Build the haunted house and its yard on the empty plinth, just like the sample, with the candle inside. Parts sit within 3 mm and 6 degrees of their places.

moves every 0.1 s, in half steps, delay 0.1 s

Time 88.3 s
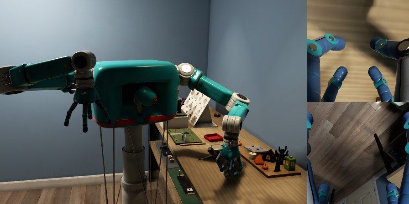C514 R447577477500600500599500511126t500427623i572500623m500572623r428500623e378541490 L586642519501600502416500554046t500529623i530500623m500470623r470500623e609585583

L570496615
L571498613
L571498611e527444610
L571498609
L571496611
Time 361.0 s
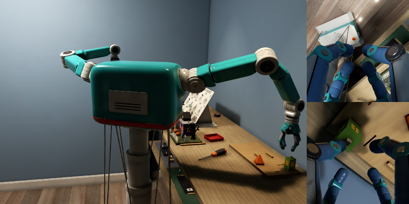C514 R671635564500600500480500598044t500471623i528500623m500528623r471500623e624528548 L441577698500600500492500600020t500517623i517500623m500483623r483500623e373537676

hold
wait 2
R500498500
hold
R501512498
R503534499
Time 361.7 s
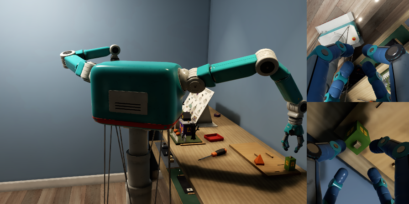C514 R673635562500600500480500598044t500471623i528500623m500528623r471500623e625529548 L441577698500600500492500600020t500517623i517500623m500483623r483500623e373537676

R503550499
R501554498501500498500
R499544497
R501532498
R500520500
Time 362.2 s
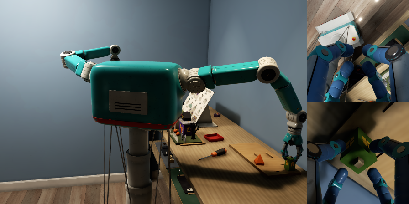C514 R673648562500600500480500598044t500471623i528500623m500528623r471500623e628538550 L441577698500600500492500600020t500517623i517500623m500483623r483500623e373537676

hold
hold
hold
Rt500506500i495500500m500495500r505500500
hold
Rt500506500i495500500m500495500r505500500
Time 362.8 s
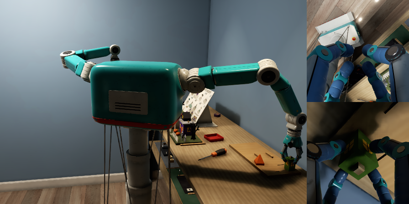C514 R673650562500600500480500598042t500472623i528500623m500528623r472500623e629540551 L441577698500600500492500600020t500517623i517500623m500483623r483500623e373537676

Rt500506500i495500500m500495500r505500500
Rt500506500i495500500m500495500r505500500
Rt500501500i495500500m500497500r505500500
Rt500503499i498500499m500497499r501500499
Rt500507497i492500496m500491496r507500497
Rt500511495i487500494m500486494r512500494
Rt500513494i484500492m500483492r515500493
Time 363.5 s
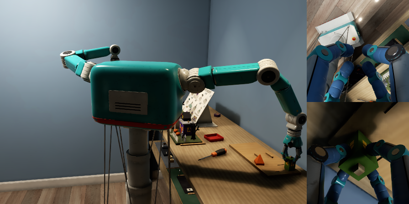C514 R673650562500600500480500598030t500479624i522500623m500522624r478500623e629540551 L441577698500600500492500600020t500517623i517500623m500483623r483500623e373537676

R497486501
R493466506i485500493r514500494
R478452521i485500494m500484493
R456452544
R437454569
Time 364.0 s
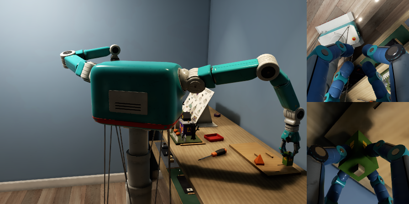C514 R670643566501600500480500598029t500480623i521500623m500522623r479500622e627535550 L441577698500600500492500600020t500517623i517500623m500483623r483500623e373537676

R424456584501500503500
R415458590
R412460592
R412466592500502500500
R414472594
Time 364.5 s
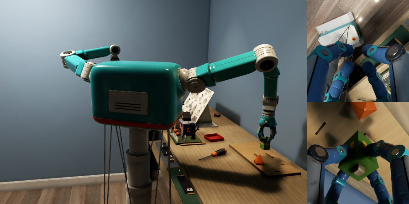C514 R648632589500600500479500598029t500480623i521500623m500522623r479500622e623525548 L441577698500600500492500600020t500517623i517500623m500483623r483500623e373537676

R414476594499502502500
R412478593
R412478593
R412476593e524546551
R411476595
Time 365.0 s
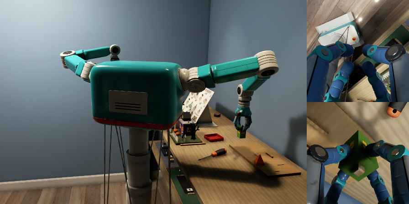C514 R625626615500600500480500598029t500480623i521500623m500522623r479500622e627532554 L441577698500600500492500600020t500517623i517500623m500483623r483500623e373537676

R411476595
R412478593
R412476593
R412476593e495546611
R411476595e485536619
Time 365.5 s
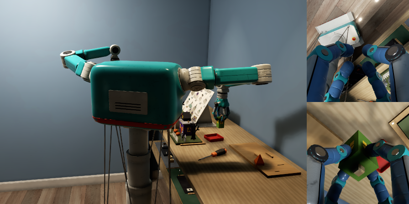C514 R601621642500600500481500598029t500480623i521500623m500522623r479500622e632546576 L441577698500600500492500600020t500517623i517500623m500483623r483500623e373537676

R412478593500502500500e471536622
R412482593e463534617
R412488593e450528616
R410498593
R416502589
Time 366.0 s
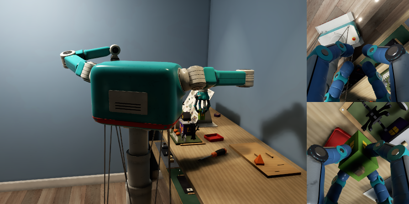C514 R577617668500600500482500598029t500480623i521500623m500522623r479500622e623556609 L441577698500600500492500600020t500517623i517500623m500483623r483500623e373537676

R427506578
R444512557
R468520530
R487520512
R496512505
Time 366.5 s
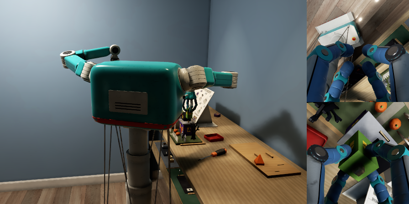C514 R562621684500600500482500598029t500480623i521500623m500522623r479500622e608561628 L441577698500600500492500600020t500517623i517500623m500483623r483500623e373537676

R497506501
hold
hold
hold
R502502496500502500500
R500506496
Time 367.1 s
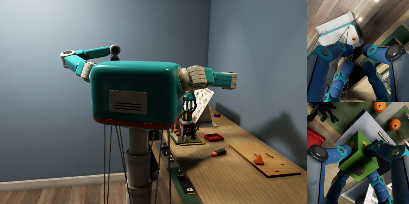C514 R562623685500600500482500598029t500480623i521500623m500522623r479500622e607562629 L441577698500600500492500600020t500517623i517500623m500483623r483500623e373537676

R500510496
R499510497
R500510500
R500510500
R499512497
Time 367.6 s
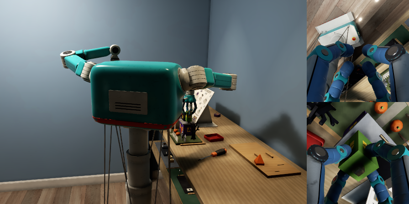C514 R562626684500600500483500598029t500480623i521500623m500522623r479500622e607564629 L441577698500600500492500600020t500517623i517500623m500483623r483500623e373537676

R499512497
R501506498
hold
R501500498
hold
Rt500509496i488500495m500488495r510500496
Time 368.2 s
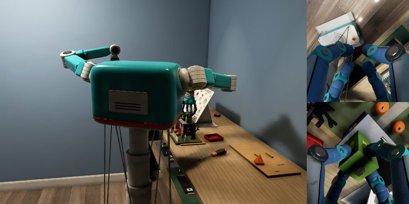C514 R562629684500600500483500598030t500479623i522500623m500522623r479500623e607566628 L441577698500600500492500600020t500517623i517500623m500483623r483500623e373537676

Rt500503499i496500499m500496499r504500499
Rt500499500i501500500m500501500r499500500
Rt500498500i502500500m500502500r498500500
Rt500497500i503500500m500503500r497500500
Rt500496500i504500500m500504500r496500500
Rt500495500i504500500m500504500r495500500
Ri502500500m500502500r497500501
hold
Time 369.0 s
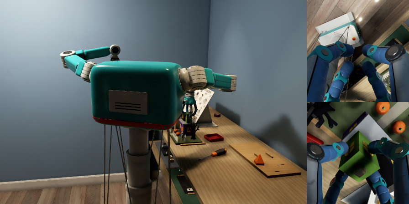C514 R562629684500600500483500598040t500474624i527500623m500527623r474500623e607566628 L441577698500600500492500600020t500517623i517500623m500483623r483500623e373537676

hold
R498492499t500497500i504500500m500503500r497500500
R499474497t500496500i505500500m500504500r496500500
R502454494i504500500
R511450485
R521458470500502500500
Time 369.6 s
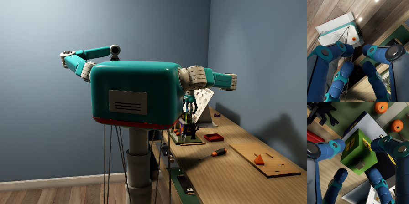C514 R562624684500600500483500598048t500469624i531500623m500530623r470500624e608563628 L441577698500600500492500600020t500517623i517500623m500483623r483500623e373537676

R541478441500504500500e549478449
R560498419500506500500
R570514403499508502500
R574522399499508502500
R576526395500506500500
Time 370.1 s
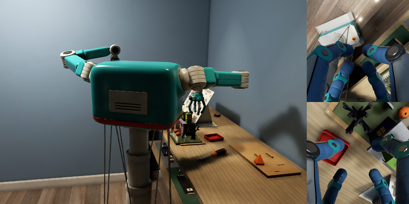C514 R575621667500600500487500599049t500469624i531500623m500531624r469500624e621559612 L441577698500600500492500600020t500517623i517500623m500483623r483500623e373537676

R575526397500506500500
R577526398500506500500
R577526398500508500500
R575524397500508500500
R576524395498508499500
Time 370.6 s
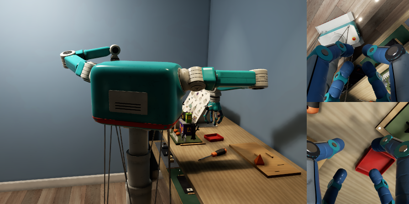C514 R595628639500600501493499600049t500469624i531500623m500531624r469500624e632552580 L441577698500600500492500600020t500517623i517500623m500483623r483500623e373537676

R577526398498506499500
R576526399500506500500
R577526398500508500500
R578526396500508500500
R577526398500506500500
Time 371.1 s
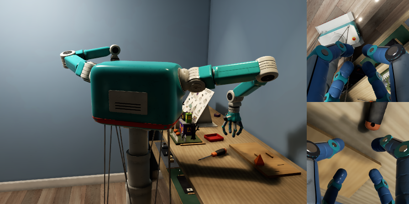C514 R616636611500600500500500600049t500469624i531500623m500531624r469500624e629536556 L441577698500600500492500600020t500517623i517500623m500483623r483500623e373537676

R576524399500506500500
R573524400500508500500
R568522409501506498500
R553516429501504498500
R538510451498504499500
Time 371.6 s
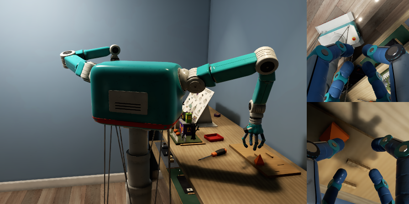C514 R636643584500600500506500600049t500469624i531500623m500531624r469500624e624527548 L441577698500600500492500600020t500517623i517500623m500483623r483500623e373537676

R519504475
R506500492500500500500
hold
R498498499
R497504501
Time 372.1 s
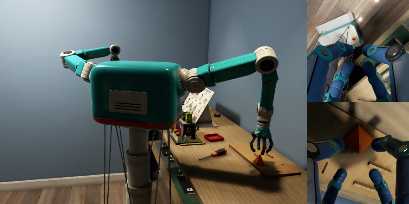C514 R641644577500600500508500600049t500469624i531500623m500531624r469500624e624527548 L441577698500600500492500600020t500517623i517500623m500483623r483500623e373537676

R499526502
R503548503
R501558503
R501558503
R500544500
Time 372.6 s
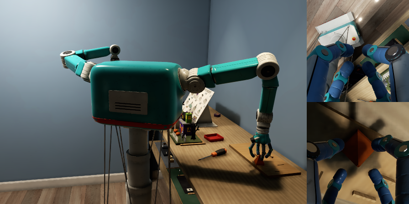C514 R641654578500600500508500600049t500469624i531500623m500531624r469500624e627535550 L441577698500600500492500600020t500517623i517500623m500483623r483500623e373537676

R499528497
R501512498
hold
R498502499500498500500r499500500
hold
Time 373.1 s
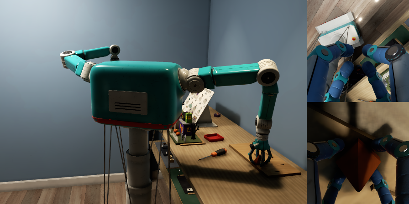C514 R642661578500600500508500600049t500469623i531500623m500531624r469500623e629541551 L441577698500600500492500600020t500517623i517500623m500483623r483500623e373537676

Rt500499500
Ri501500500r499500500
R500504500
Rt500504500i496500500m500495500r504500500
Rt500505500r505500500
R502504501i495500500
Rt500505500i495500500m500494500r505500500
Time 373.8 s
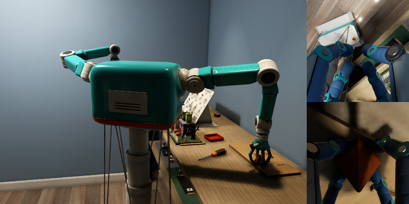C514 R641661578500600500507500600045t500471623i529500623m500529623r472500623e629541551 L441577698500600500492500600020t500517623i517500623m500483623r483500623e373537676

Rt500505500i495500500r505500500
Rt500505500i495500500m500494500r505500500
Rt500506500i499500500m500494500r501500500
Rt500502499i498500499m500497499r502500499
Rt500505498i492500497m500492497r508500497
Rt500509496i487500495m500488495r513500495
R497502501m500488495
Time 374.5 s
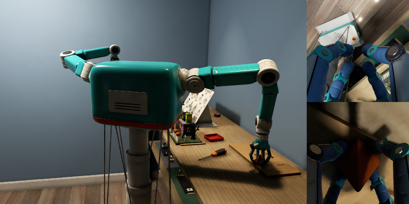C514 R642661578500600500507500600037t500474623i526500623m500525623r475500623e629541551 L441577698500600500492500600020t500517623i517500623m500483623r483500623e373537676

R496484505502498501500
R488464513
R472452536500498500500
R453454561500496500500
R439460581500494500500
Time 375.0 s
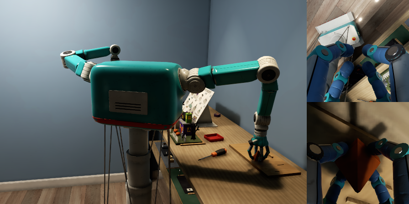C514 R639655582500600500506500600035t500475623i525500623m500524623r476500623e628537551 L441577698500600500492500600020t500517623i517500623m500483623r483500623e373537676

R430462592500494500500
R425460597499494502500
R425460597499494502500e513524538
R425460597500494500500e514530551
R427460598500492500500
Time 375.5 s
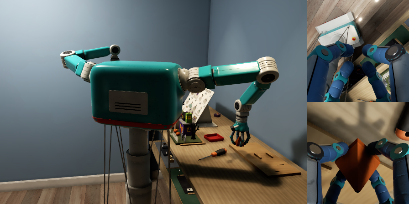C514 R620645606500600500500500600035t500475623i525500623m500524623r476500623e630540557 L441577698500600500492500600020t500517623i517500623m500483623r483500623e373538676

R426462595500492500500
R425462597502494501500
R425460597502494501500
R428460596499494502500
R425460597500494500500
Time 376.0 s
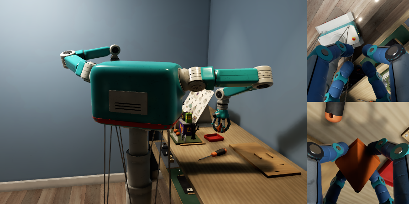C514 R601635633500600500494500600035t500475623i525500623m500524623r476500623e632551576 L441577698500600500492500600020t500517623i517500623m500483623r483500623e373537676

R425460597500492500500
R426462595500492500500
R425462597500494500500e459510609
R426460595500494500500
R426460595502494501500
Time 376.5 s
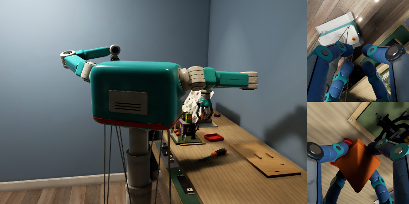C514 R581625661500600500488500599035t500475623i525500623m500524623r476500623e625558605 L441577698500600500492500600020t500517623i517500623m500483623r483500623e373538676

R432464587502494501500
R441470575500494500500
R459488552
R477504529503498499500
R490506513
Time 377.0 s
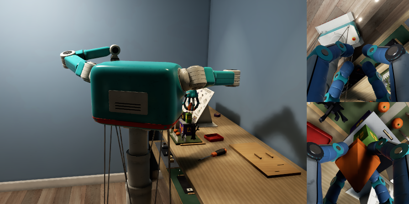C514 R564617683500600499483501599035t500475623i525500623m500524623r476500623e610558627 L441577698500600500492500600020t500517623i517500623m500483623r483500623e373538676

R495502507
R497500503
hold
hold
hold
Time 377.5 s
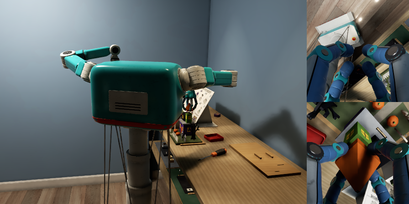C514 R562619685500600501482499598035t500475623i525500623m500524623r476500623e608559629 L441577698500600500492500600020t500517623i517500623m500483623r483500623e373538676

R499502497
R497506497
R497508497
R499508497
R501508498
R499508497
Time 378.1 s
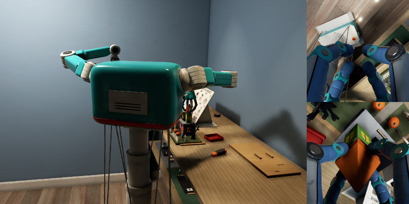C514 R562621685500600501482499598035t500475623i525500623m500524623r476500623e608560629 L441577698500600500492500600020t500517623i517500623m500483623r483500623e373538676

R499512497
R499514497
hold
hold
hold
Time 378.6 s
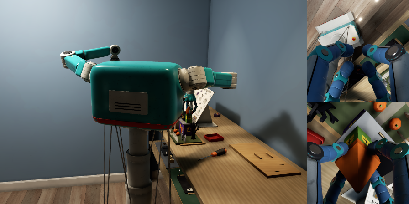C514 R562624685500600501482499598037t500474623i525500623m500524623r475500623e608562629 L441577698500600500492500600020t500517623i517500623m500483623r483500623e373538676

Rt500506498i491499497m500492497r509499497
Rt500502499i497500499m500497499r503500499
Rt500499500i501500500m500501500r499500500
Rt500498500i502500500m500502500r498500500
Rt500497500i503500500m500503500r497500500
R500500500t500497500i503500500m500503500r497500500
hold
Rm500503500r497500500
R499494497t500496500i504500500m500505500r495500500
R499478497t500488500i512500500m500513500r487500500
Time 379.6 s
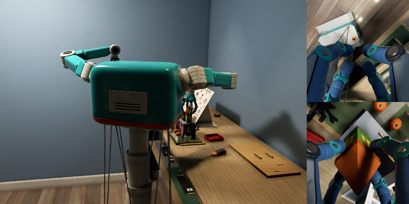C514 R562625685500600501482499598044t500471623i529500623m500528623r472500623e607562629 L441577698500600500492500600020t500517623i517500623m500483623r483500623e373538676

R501458498t500480500i520500500m500520500r480500500
R500436494t500477500i524500500m500524500r476500500
R504424484t500483500
R511426463e527456477
R519438439
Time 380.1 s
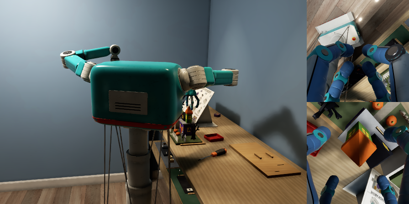C514 R563612684500600501483499598092t500447623i552500623m500552624r448500624e609556628 L441577698500600500492500600020t500517623i517500623m500483623r483500623e373538676

R523444423i502500500m500502500
R524450421
R517462438
R511474457
R507486479
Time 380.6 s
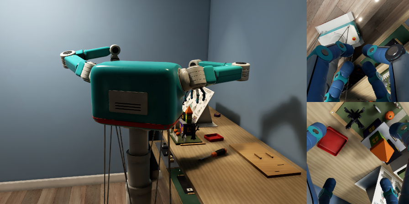C514 R568598666500600501483499598100t500443623i556500623m500556623r444500623e620547615 L441577698500600500492500600020t500517623i517500623m500483623r483500623e373538676

R503494493
hold
hold
hold
hold
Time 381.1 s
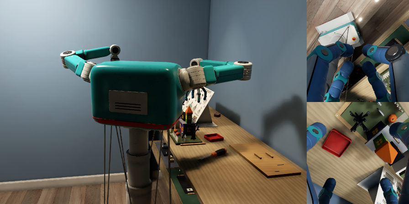C514 R569597663500600501483499598100t500443623i557500623m500556623r444500623e621546613 L441577698500600500492500600020t500517623i517500623m500483623r483500623e373538676

hold
hold
hold
hold
hold
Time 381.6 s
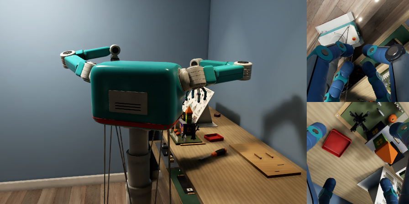C514 R569597663500600501483499598100t500443623i557500623m500556623r444500623e621546613 L441577698500600500492500600020t500517623i517500623m500483623r483500623e373538676

done
